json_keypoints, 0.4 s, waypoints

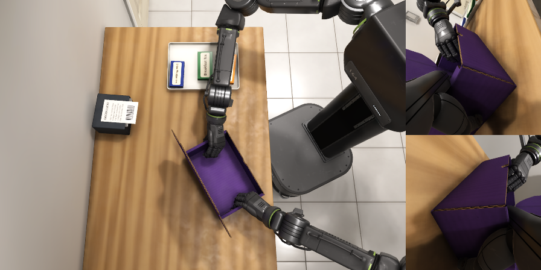R 550 -98 17, 56 3 -83, -2 100 2, 25, tips 13 20 105, 17 57 105, 3 58 105, -11 58 102, -23 60 92. L 526 124 23, 39 -7 -92, -13 98 -14, 4, tips 11 -34 102, 13 -49 104, 3 -52 103, -11 -54 101, -24 -56 92. Base. Camera 666 109 1056, -11 -24 -96, -90 43 0
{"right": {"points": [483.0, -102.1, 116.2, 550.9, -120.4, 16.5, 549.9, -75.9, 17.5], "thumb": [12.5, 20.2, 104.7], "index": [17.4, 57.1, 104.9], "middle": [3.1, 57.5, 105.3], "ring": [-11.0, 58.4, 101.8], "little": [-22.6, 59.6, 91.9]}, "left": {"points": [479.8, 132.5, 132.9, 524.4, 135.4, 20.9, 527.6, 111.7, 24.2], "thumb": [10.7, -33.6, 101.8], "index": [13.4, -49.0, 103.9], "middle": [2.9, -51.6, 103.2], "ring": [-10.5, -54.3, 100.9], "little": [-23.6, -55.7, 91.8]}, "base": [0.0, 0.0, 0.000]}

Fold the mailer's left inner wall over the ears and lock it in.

{"right": {"points": [481.4, -107.6, 116.8, 550.4, -111.4, 17.7, 549.8, -83.6, 20.2], "thumb": [12.5, 21.7, 104.7], "index": [17.4, 52.1, 105.6], "middle": [3.1, 51.2, 105.3], "ring": [-11.0, 54.2, 101.8], "little": [-23.0, 53.2, 91.9]}, "left": {"points": [473.1, 127.0, 125.9, 532.7, 129.5, 21.3, 534.9, 109.8, 23.9], "thumb": [15.5, -46.0, 97.4], "index": [17.2, -41.0, 101.0], "middle": [3.1, -51.2, 103.2], "ring": [-10.4, -53.7, 100.6], "little": [-22.7, -54.6, 91.6]}, "base": [0.9, 0.4, 0.001]}
